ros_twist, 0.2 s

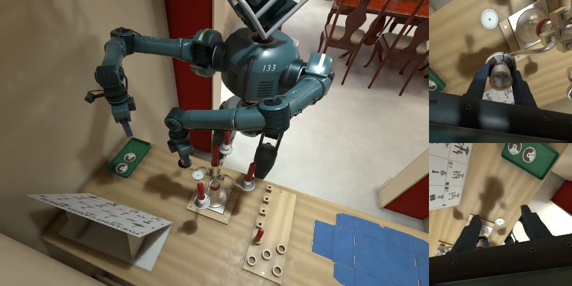R 437 -339 361, 0 -1 -100, -74 -67 1, 66. L 408 -139 239, 1 4 -100, 59 80 4, 38. Base. Camera 840 176 961, -59 -26 -77, -41 91 1

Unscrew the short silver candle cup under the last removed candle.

right_twist: {linear: {x: 0.000, y: 0.000, z: 0.000}, angular: {x: 0.00, y: 0.00, z: 0.00}}
right_gripper: {position: 0.066}
left_twist: {linear: {x: 0.000, y: 0.000, z: 0.000}, angular: {x: 0.01, y: 0.08, z: -2.02}}
left_gripper: {position: 0.038}
cmd_vel: {linear: {x: 0.000, y: 0.000}, angular: {z: 0.00}}
